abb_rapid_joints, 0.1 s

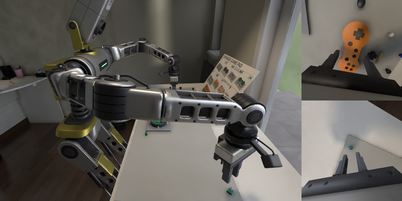R joints 96 45 -110 55 -78 80 -116, 555 -400 74, -1 0 -100, -83 -56 0, 26. L joints 99 52 -113 99 -87 74 42, 454 260 53, 0 0 -100, 8 100 0, 74. Torso joints 382. Base. Camera 370 -725 470, -7 90 -43, 100 4 -7
T_ROB_R: MoveAbsJ [95.6,45.4,-109.6,55.3,-77.5,79.9,-115.6], vmax, fine, tool0;
T_ROB_R: g_MoveTo 25.8;
T_ROB_L: MoveAbsJ [99.2,51.9,-112.6,99.5,-87.0,74.0,41.7], vmax, fine, tool0;
T_ROB_L: g_MoveTo 73.8;
Set_torso [382.3];
Set_base [0.0,0.0,0.0];

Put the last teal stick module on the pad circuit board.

T_ROB_R: MoveAbsJ [93.3,44.3,-109.2,51.8,-77.4,78.2,-119.0], vmax, fine, tool0;
T_ROB_L: MoveAbsJ [99.2,51.9,-112.6,99.4,-86.9,74.0,41.7], vmax, fine, tool0;
Set_base [-0.1,0.0,0.0];
